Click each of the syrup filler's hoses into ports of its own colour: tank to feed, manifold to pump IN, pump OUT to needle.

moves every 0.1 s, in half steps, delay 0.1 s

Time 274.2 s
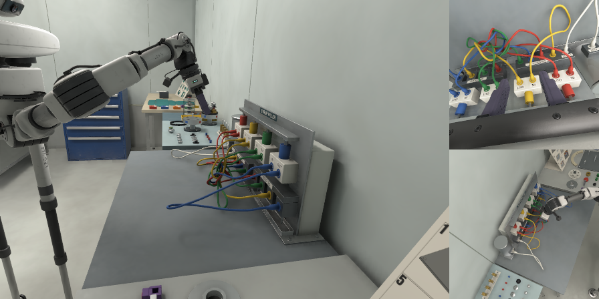C519 R486547473541591509478500598051e420525395

hold
hold
hold
hold
hold
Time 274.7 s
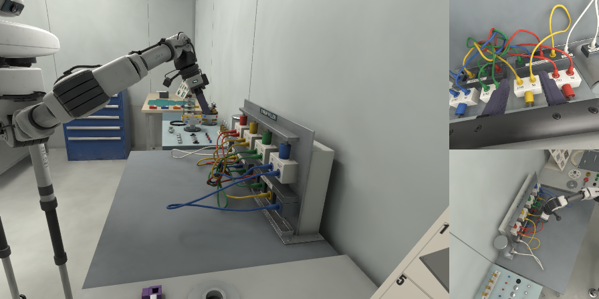C519 R486547473541591509478500598051e420525395

hold
hold
hold
hold
hold
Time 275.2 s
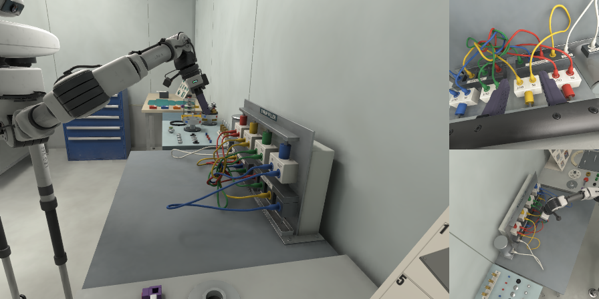C519 R486547473541591509478500598051e420525395

done
